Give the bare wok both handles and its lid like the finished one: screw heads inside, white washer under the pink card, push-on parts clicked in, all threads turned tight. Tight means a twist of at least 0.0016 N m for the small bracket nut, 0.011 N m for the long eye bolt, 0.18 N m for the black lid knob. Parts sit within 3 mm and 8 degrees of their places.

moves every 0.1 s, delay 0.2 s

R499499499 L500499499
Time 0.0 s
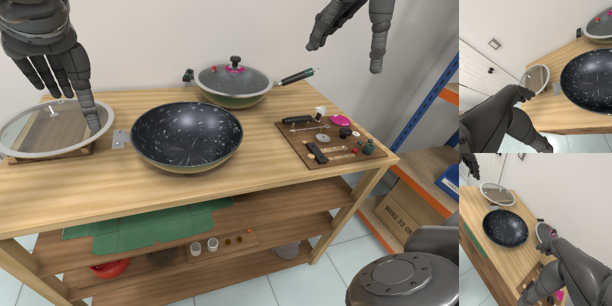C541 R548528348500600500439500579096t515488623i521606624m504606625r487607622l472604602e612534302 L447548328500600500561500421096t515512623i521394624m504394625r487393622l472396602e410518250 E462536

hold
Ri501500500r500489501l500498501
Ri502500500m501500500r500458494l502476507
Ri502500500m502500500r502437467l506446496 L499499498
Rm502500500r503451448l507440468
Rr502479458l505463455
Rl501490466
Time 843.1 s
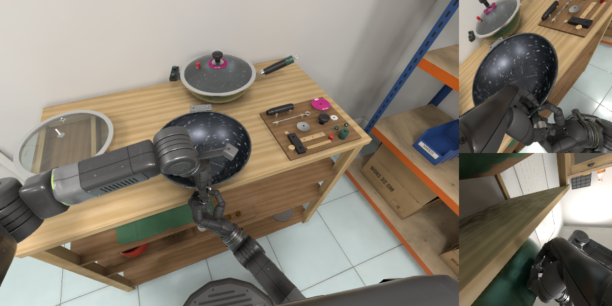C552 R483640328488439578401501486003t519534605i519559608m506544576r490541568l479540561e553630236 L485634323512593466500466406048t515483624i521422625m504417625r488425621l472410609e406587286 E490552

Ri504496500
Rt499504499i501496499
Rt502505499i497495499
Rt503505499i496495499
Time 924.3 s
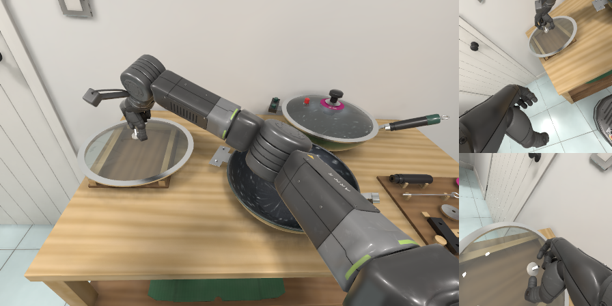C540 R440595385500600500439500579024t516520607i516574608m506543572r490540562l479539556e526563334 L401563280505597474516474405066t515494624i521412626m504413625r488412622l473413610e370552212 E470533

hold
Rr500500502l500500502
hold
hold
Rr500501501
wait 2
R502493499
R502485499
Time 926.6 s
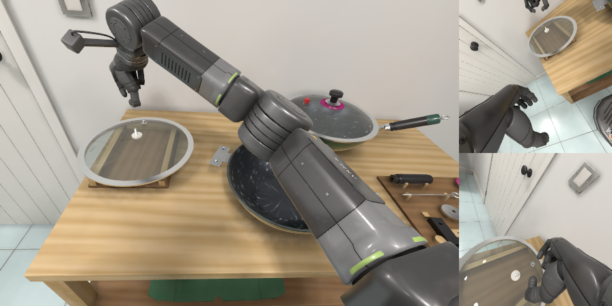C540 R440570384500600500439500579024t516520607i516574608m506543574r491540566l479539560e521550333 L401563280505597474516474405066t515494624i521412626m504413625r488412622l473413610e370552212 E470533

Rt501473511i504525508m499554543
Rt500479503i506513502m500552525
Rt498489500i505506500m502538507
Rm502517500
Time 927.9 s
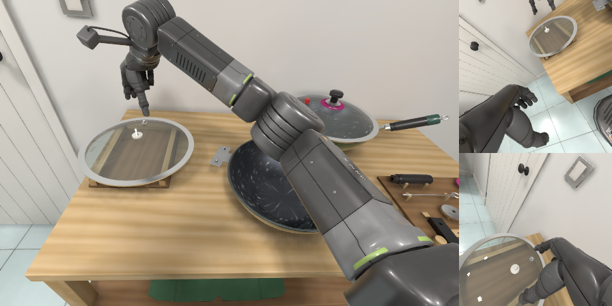C540 R450569384496600493442503581090t515495625i524598627m506602625r491540566l479539560e532552336 L402563280505597474516474405066t515494624i521412626m504413625r488412622l473413610e370552213 E470533

R564495496486507506500
R563495495487508506500i500504498
R563496495488509505500i500504498
R564497495489509505500t500502500i500508498m500499500
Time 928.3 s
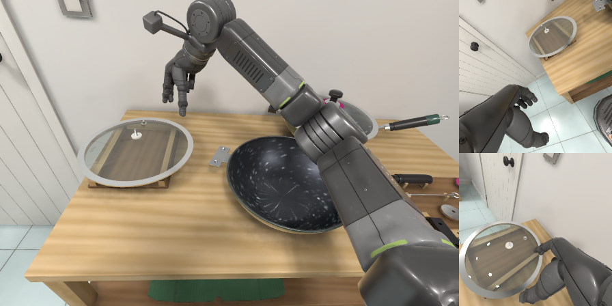C540 R472567382486596477449513585087t515496624i523595627m506599625r491540566l479539560e548556338 L401564280505597474516474405066t515494624i521412626m504413625r488412622l473413610e370552212 E470533

R564497495490509504500t500509501i500504499m500496500r500500498l500501499
R563498495491510504500t500499500i501502498m501500500r499500500l500501500
R562498495492510503500m500501500e547503483
R563500494493510502500e547500480
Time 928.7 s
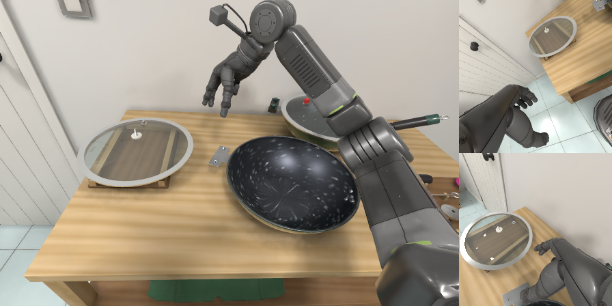C540 R498566379475591466460522589083t515500625i523600626m506596625r490541565l479539559e570560335 L401564280505597474516474405066t515494624i521412626m504413625r488412622l473413610e370553212 E470533

R563500494494511502500e546498477
R562500494495511501500l501499500e543497474
R561500494495511500500e540495472
R562501493496510500500
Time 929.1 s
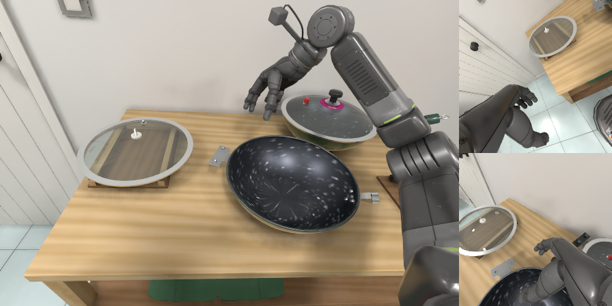C540 R523566377466586463473529592088t515495625i524599625m506598625r490540566l478540560e590561326 L401563280505597474516474405066t515494624i521412626m504413625r488412622l473413610e369552212 E470533

R561503493497510499500
R560503494499510498500
R560504493499510497500
R560503493500509497500
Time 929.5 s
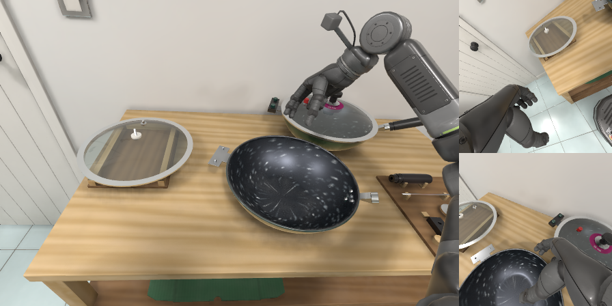C540 R549568375461585464488534593088t515495625i524599625m506598625r490540566l479539560e606558313 L401563281505596474516474405066t515494624i521412626m504413625r488412622l473413610e369553213 E470533

R560504493501509497500
R560505493501508496500
R559506492502507495500
R559506493503506494500e512485471
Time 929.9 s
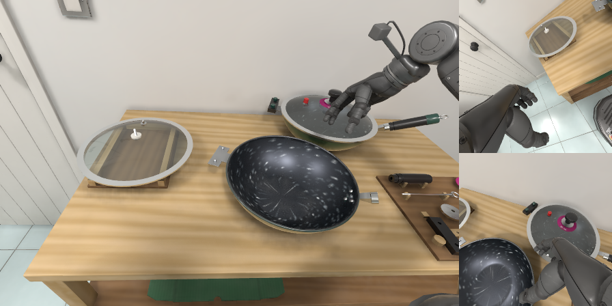C540 R574570373459586470502534594088t515495625i524599625m506598625r490540566l479539560e618550298 L401563281505597474516474405066t515494624i521412626m504413625r488412622l473413610e369553213 E470533

R559507493503506493500e510490472
R559507493503506493500
R559507493504505493500
R558509493504503493500
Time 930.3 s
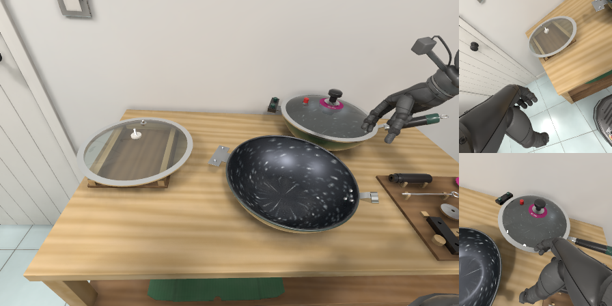C540 R600573370464590476513530595088t515495625i524599625m506598625r490540566l479539560e623544285 L401563281505597474516474405066t515494624i521412626m504413625r488412622l473413610e369553213 E470533

R557509493505502492500
R557510494505502492500
R557510494505501492500
R558511493506500492500
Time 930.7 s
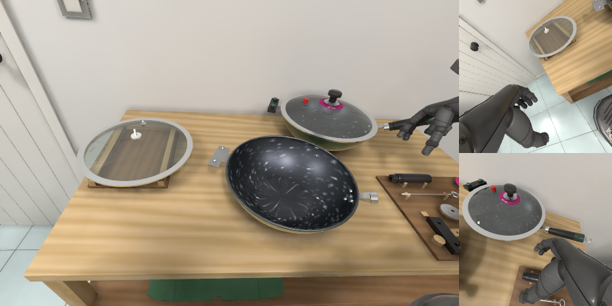C540 R628578368474595484520521596088t515495625i524599625m506598625r490540566l479539560e626541276 L401563281505597474516474405066t515494624i521412626m504413625r488412622l473413610e369553213 E470533

R557512493506499491500
R557513493505498491500
R556513494505496491500
R555514495506495491500
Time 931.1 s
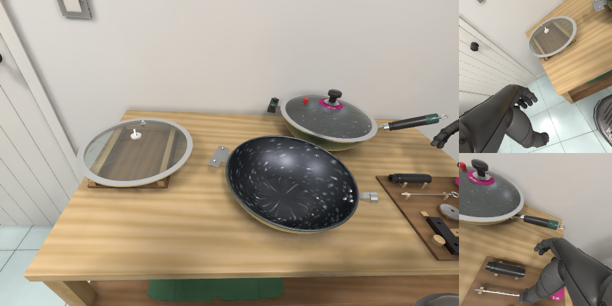C540 R650583365484598491521512597088t515495625i524599625m506598625r490540566l479539560e626542274 L401563281505597474516474405066t515494624i521412626m504413625r488412622l473413610e369553213 E470533

R554515495506495492500
R546519495504496493500
R533522496503497494500
R517521498
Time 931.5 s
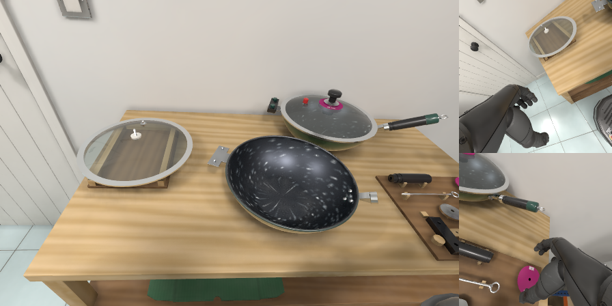C540 R674590363495600498516503599088t515495625i524599625m506598625r490540566l479539560e625547280 L401563281505597474516474405066t515494624i521412626m504413625r488412622l473413610e369553213 E470533

R505516499
R500508499500500499500
R499502499
hold
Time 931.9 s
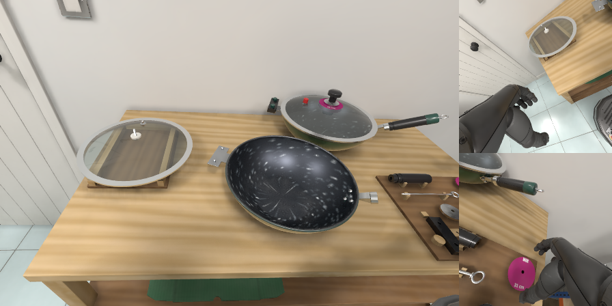C540 R681599362499600500514500599088t515495625i524599625m506598625r490540566l479539560e623552287 L401563281504597474516474405066t515494624i521412626m504413625r488412622l473413610e369553212 E470533

hold
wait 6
R498498500
R497498500
R496498499
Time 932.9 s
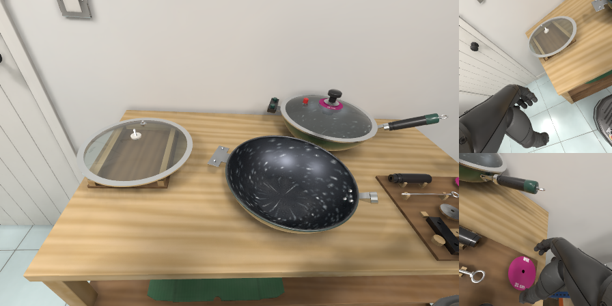C540 R681599363499600500514500599088t515495625i524599625m506598625r490540566l479539560e623552287 L401563281504597474516474405066t515494624i521412626m504413625r488412622l473413610e369553213 E470533

hold
hold
hold
R498503500
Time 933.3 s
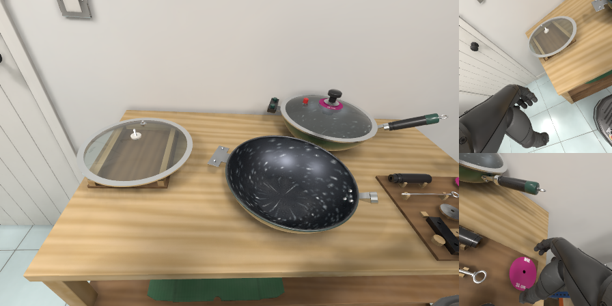C540 R680599362500600500514500599088t515495625i524599625m506598625r490540566l479539560e624552285 L401563281504597474516474405066t515494624i521412626m504413625r488412622l473413610e369553213 E470533

R497508499
R497513498
R497516498
R497515498
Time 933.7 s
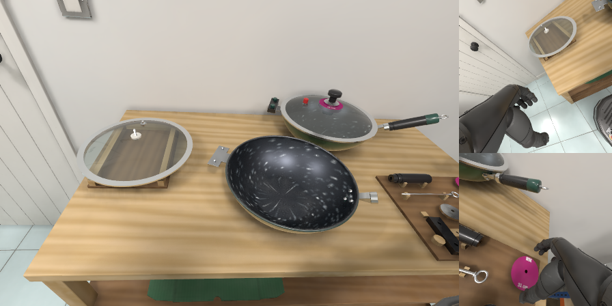C540 R680601362499600500514500599088t515495625i524599625m506598625r490540566l479539560e624552284 L401563281505597474516474405066t515494624i521412626m504413625r488412622l473413610e369553213 E470533

R498512499
R499507499
R498504500
hold
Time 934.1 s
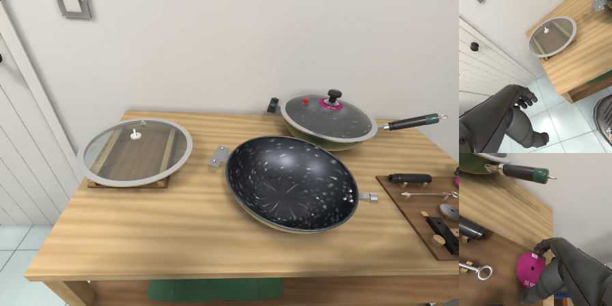C540 R679608362499600500514500599088t515495625i524599625m506598625r490540566l479539560e625554283 L401563281504597474516474405066t515494624i521412626m504413625r488412622l473413610e369553213 E470533

R499501500
hold
hold
Rt500502500i500496501m500497501
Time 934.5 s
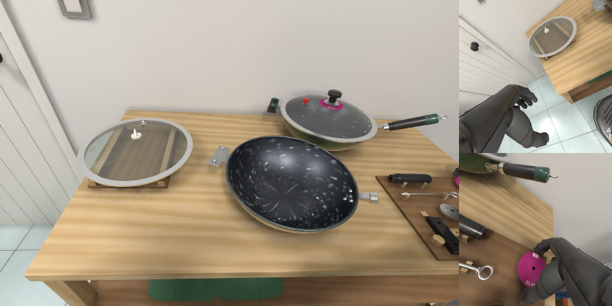C539 R681608361500600501513499599088t515495625i524599625m506598625r490540566l479539560e627554281 L403563278505597474517474405066t515494624i521412626m504413625r488412622l473413610e371552210 E470533

Rt500505500i500494500m500494500
hold
Rt500504500i500496500
Rt500505500i500494500m500494501
Rt500506500
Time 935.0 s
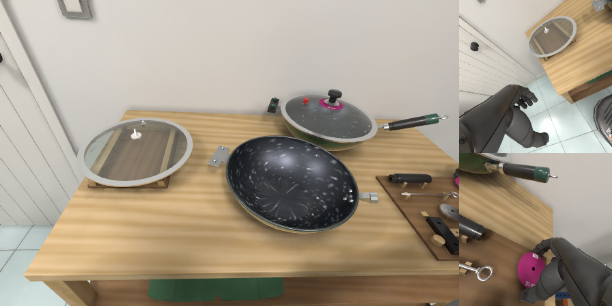C539 R681608361500600501513499599082t515498624i524593625m506597625r490540566l479539560e627554281 L403563278505597474517474405066t515494624i521412626m504413625r488412622l473413610e371552210 E470533

Rt500506500i500495500
Rt500502500i500499500
Rt500500501
hold
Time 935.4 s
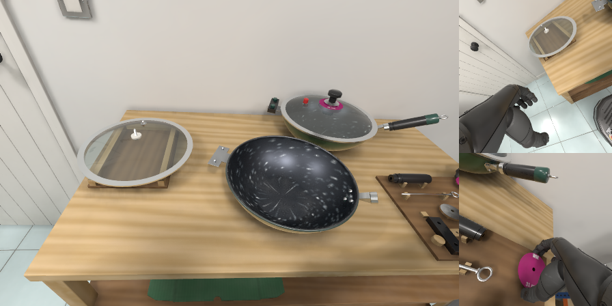C540 R679608362500600501514499599075t515502624i524588625m506596625r490540566l479539560e625555283 L401563281504597474516474405066t515494624i521412626m504413625r488412622l473413610e369553213 E470533

Rt500504500i500498500m500499500
Rt500508500i499496500m500498500r500500498l500501498
Rr500500497l500500497
hold
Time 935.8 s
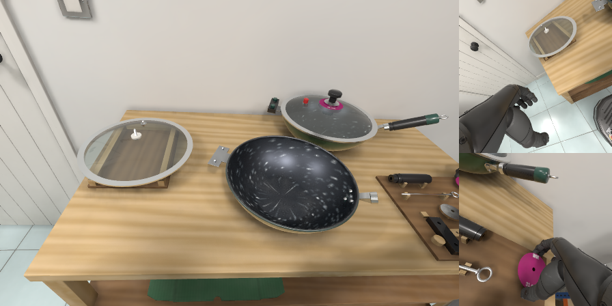C540 R679608362499600501514499599075t515502625i524588625m506595625r490540566l479539560e625555283 L401563281505597474516474405066t515494624i521412626m504413625r488412622l473413610e369553213 E470533

Rt500506500m500496500r500500497l501500497
hold
Rr500500497
Rr500501498l500501498
hold
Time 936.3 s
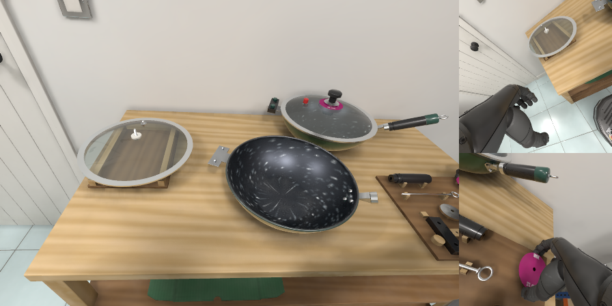C539 R681608361499600501513500599074t515503624i523587625m506596625r490540562l479539555e627554282 L403563278505597474517474405066t515494624i521412626m504413625r488412622l473413610e371552210 E470533

hold
R499500499t500507500i500496500r500501499
hold
R499499499
Ri500496500m500494500
Rt500506500i500496500
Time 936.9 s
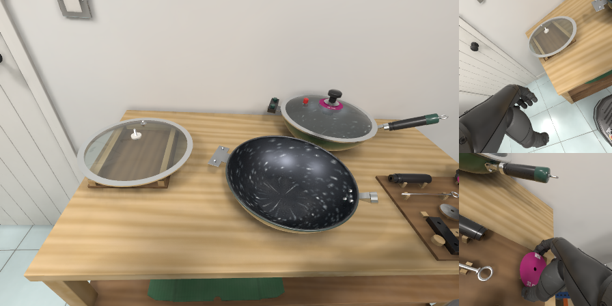C539 R681608361499600501513500599072t515504624i524586625m506596625r490541560l479540554e627554282 L403563278505597474517474405066t515494624i521412626m504413625r488412622l473413610e371552210 E470533

Rt500506500
R499499499t500507500i500496500
Rm500497500
Rt501507500i500496500
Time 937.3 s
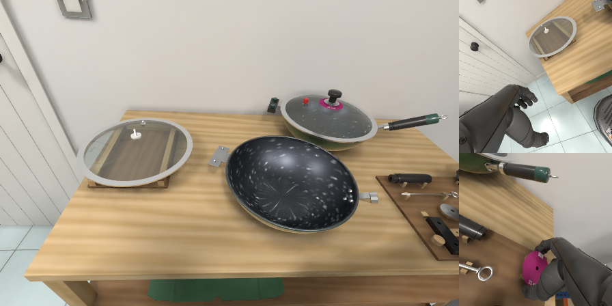C540 R679608362499600500514500599066t515507624i524584625m506592625r490542559l479540554e625554283 L401563281504597474516474405066t515494624i521412626m504413625r488412622l473413610e369553213 E470533

hold
hold
Ri499495500
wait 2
R499498500t500503500i500498500
Rt500501500i501500500m500501500
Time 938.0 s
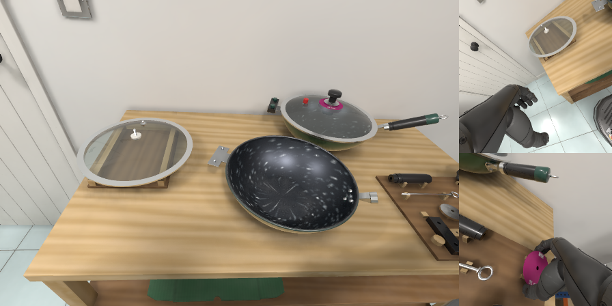C540 R679608362499600500514500599064t515508624i524583625m506590625r490542559l479540554e625554283 L401563281504597474516474405066t515494624i521412626m504413625r488412622l473413610e369553213 E470533

R499497500t500499500i500501500
R499497499t500498500i500502500m500503500
Rt500498500i500502500m500503500
Rt500497500i500503500m500503500
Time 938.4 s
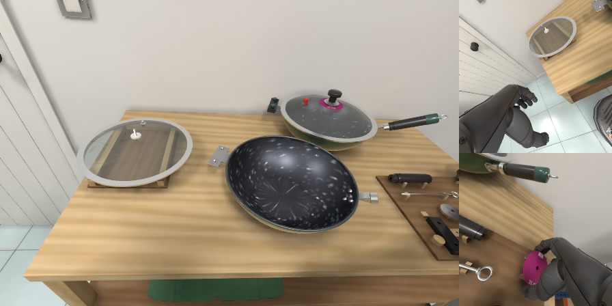C540 R679608362499600500514500599066t515507624i524584625m506591625r490542559l479540554e625554283 L401563281504597474516474405066t515494624i521412626m504413625r488412622l473413610e369553213 E470533

Rt500492500i500511500m500508500r500500502l500500502
Rt500490500i500512500m500508500l500500503
Rm500505500l500500503
Rm500499500r500500502
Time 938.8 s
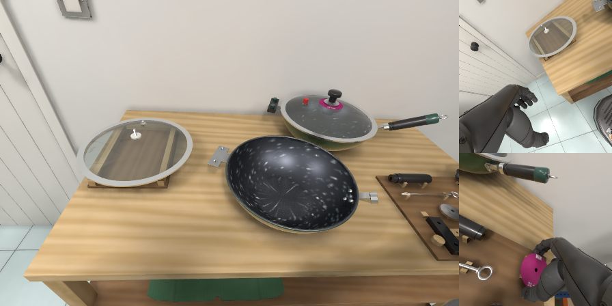C540 R679608362499600500514500599080t515501624i524593625m506598625r490541561l478540555e625554283 L401563281504597474516474405066t515494624i521412626m504413625r488412622l473413610e369553213 E470533

Ri499500500l500500502
Rr500500502
Rr500500502
hold
Rl501499501
Rr500499501
hold
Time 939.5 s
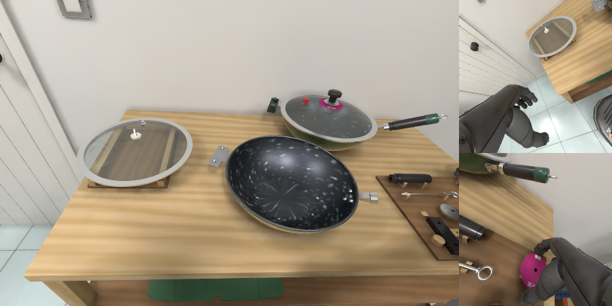C540 R679608362499600500514500599088t514495624i523598625m506598625r490541565l479539559e625554283 L401563281504597474516474405066t515494624i521412626m504413625r488412622l473413610e369553213 E470533

Rr500499501
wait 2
R500498500
R502498499
R503498499
R503497499
hold
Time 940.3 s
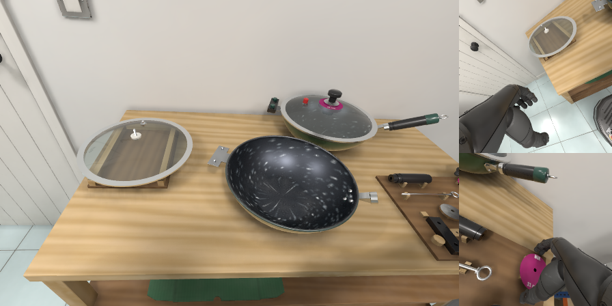C540 R680608362499600500514500599088t514495624i523598625m506598625r490540566l479539559e624554284 L401563281504597474516474405066t515494624i521412626m504413625r488412622l473413610e369553213 E470533

R500498500
hold
hold
hold
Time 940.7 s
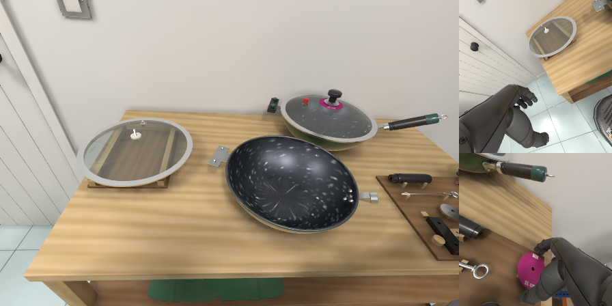C540 R681607362499600500514500599088t514495624i523598625m506598625r490540566l479539559e624555286 L401563281504597474516474405066t515494624i521412626m504413625r488412622l473413610e369553213 E470533

Rt501504500i500496500m500496500
Rt501506500i500494500m500494500
Rt500506500i500494500m500494500
Rt500506500i500494500m501494500
Rt500506500i500494500m501494500
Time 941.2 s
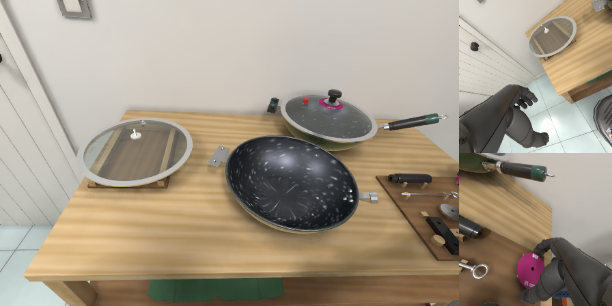C540 R681608362499600500514500599081t515499624i523594625m506595625r490540566l479539559e624555286 L401563281504597474516474405066t515494624i521412626m504413625r488412622l473413610e369553213 E470533

Rt500506500i500494500m500495500
Rt500503500i500498500m500499500
Rt500507500i500497500m500498500r500500498l500500499
Rr500500497l500500497
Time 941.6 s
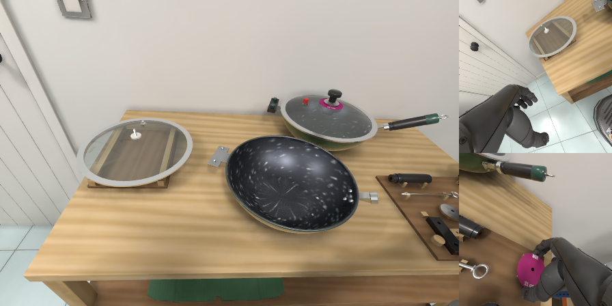C540 R681608362499600500514500599071t515503624i524588625m506589625r490540566l479539559e624555286 L401563281504597474516474405066t515494624i521412626m504413625r488412622l473413610e369553213 E470533

Rt500508500i500496500m500497500r500500497
Rm500496500r500500497l501500498
Rr500500497l501501498
hold
hold
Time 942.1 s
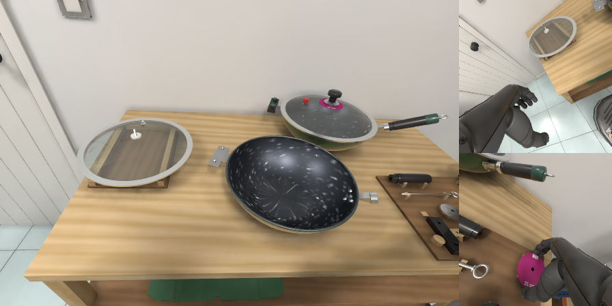C540 R681607362499600500514500599070t515504624i524588625m506589625r490540562l479539556e624555286 L401563281505597474516474405066t515494624i521412626m504413625r488412622l473413610e369553213 E470533

R499496500i499496501r500501499l500501499
R498492500
R497484499
R496477499t500506501i500495500m500496500r499501499
R492468499t500505500
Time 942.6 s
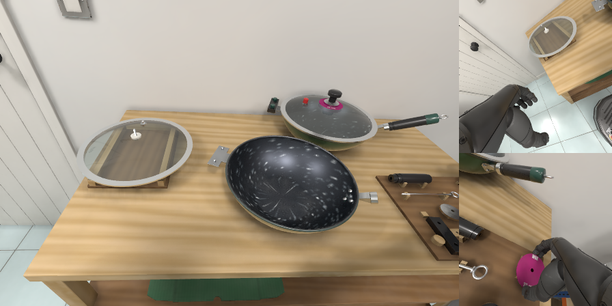C540 R681606362499600500514500599062t515509624i523585626m506586625r490541560l479541554e624554285 L401563281504597474516474405066t515494624i521412626m504413625r488412622l473413610e369553213 E470533

R488464499t500501500i501500499r500499507l500498506
R491474499t500503500i500496500m500495500
R495490499t500504500i500495500
R498499500m500495500r500500501
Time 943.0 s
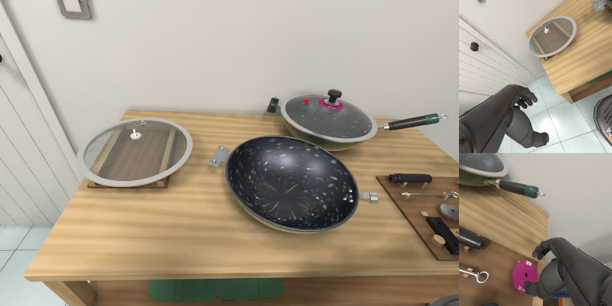C540 R678594362500600500514500599054t515514624i523582625m506583625r490541561l479540555e625550281 L401563281504597474516474405066t515494624i521412626m504413625r488412622l473413610e369553213 E470533

Rt500504500i500495500m500495500
Rt500503500i500495500m500495500
Rt500503500i500495500m500495500
Rt500504500i500495500m500495500
